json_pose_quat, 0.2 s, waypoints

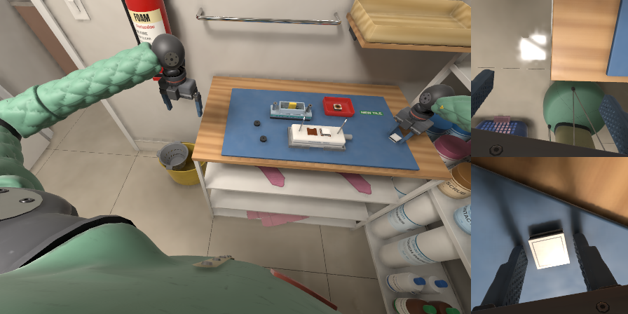R 880 -486 29, 0 0 -100, -69 -72 0, 49. L 608 359 198, 0 0 -100, 0 -100 0, 110. Base. Camera 132 21 694, 54 17 -82, 29 -96 0
{"right": {"position": [0.880, -0.486, 0.029], "rotation": [0.002, -0.928, 0.374, 0.000], "gripper": 0.049}, "left": {"position": [0.608, 0.359, 0.198], "rotation": [0.000, 1.000, 0.000, -0.001], "gripper": 0.110}, "base": [0.000, 0.000, 0.000]}

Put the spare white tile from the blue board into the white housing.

{"right": {"position": [0.879, -0.486, 0.029], "gripper": 0.029}, "left": {"rotation": [0.001, 1.000, 0.000, -0.001]}}
